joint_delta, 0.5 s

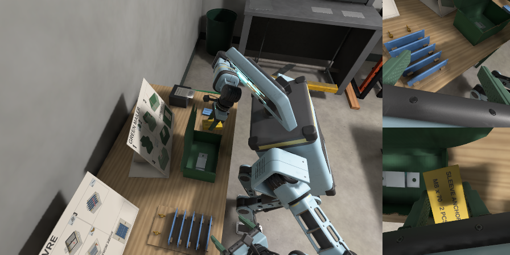R joints 138 18 -77 123 -88 97 91, 395 -12 990, 33 8 -94, 25 -97 0, 51. L joints -41 47 104 120 -40 81 -49, 261 483 1033, 61 -60 -53, -70 -71 0, 110. Torso joints 315. Base. Camera 350 750 1833, 12 -64 -76, -98 -21 2

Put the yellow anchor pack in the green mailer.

R505290449313454495601490 B500500500
